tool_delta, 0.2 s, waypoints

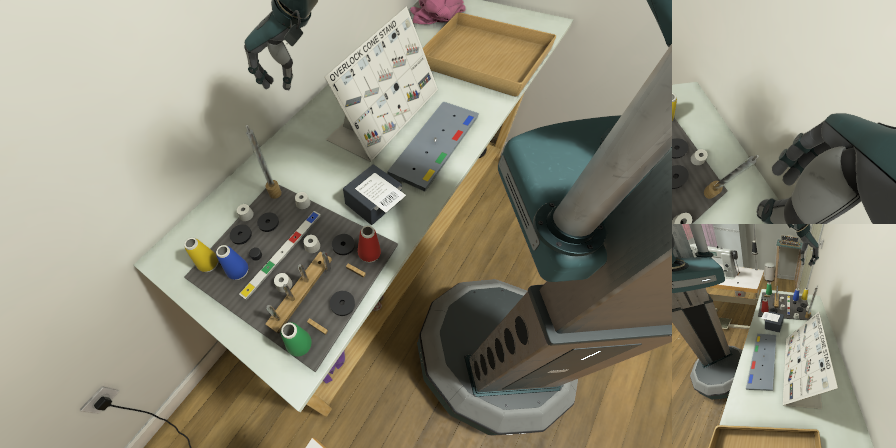R -169 427 622, 0 100 0, -93 0 36, 28, tips 15 26 125, 21 68 125, 4 68 125. Base. Camera 1636, -10 83 54, 99 11 0

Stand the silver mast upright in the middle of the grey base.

R500500520500500500501t500500499i500500500m500500500 B500500500
